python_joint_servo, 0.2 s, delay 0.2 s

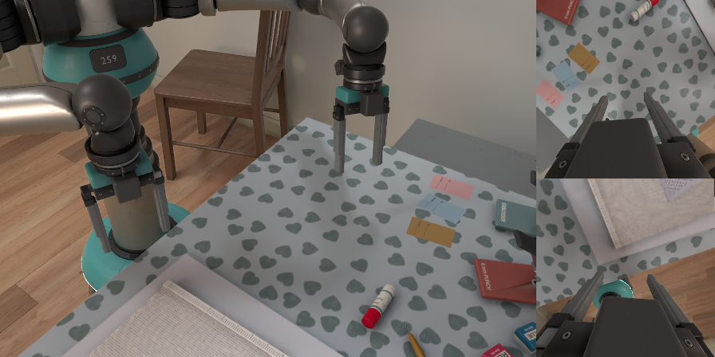R joints 87 28 -81 86 -93 97 -122, 455 -79 106, 0 0 -100, 0 -100 0, 80. L joints 91 61 -86 86 89 -83 17, 487 320 119, 21 -7 -97, -14 -99 4, 66. Torso joints 116. Camera 998 -148 630, -68 38 -63, 48 87 0
right.servo_j([1.526, 0.486, -1.416, 1.507, -1.619, 1.701, -2.125])
right.gripper.move(0.080)
left.servo_j([1.596, 1.073, -1.495, 1.500, 1.553, -1.444, 0.297])
left.gripper.move(0.066)
torso.move(0.116)

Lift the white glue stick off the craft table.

right.servo_j([1.529, 0.485, -1.415, 1.506, -1.617, 1.704, -2.125])
left.servo_j([1.513, 0.992, -1.488, 1.374, 1.545, -1.111, 0.095])
torso.move(0.114)
